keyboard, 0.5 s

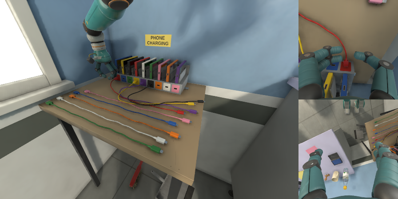R 245 -192 20, 0 100 0, -70 0 72, 126, tips 0 -75 146, 12 74 147, -12 74 147. L -223 209 570, 5 100 8, -91 2 41, 25, tips 0 21 129, 12 -21 131, -12 -21 130. Base. Head 46 31. Camera 255, 0 52 86, 100 0 0

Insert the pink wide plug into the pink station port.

L> a21 r4 s31 k1 q29
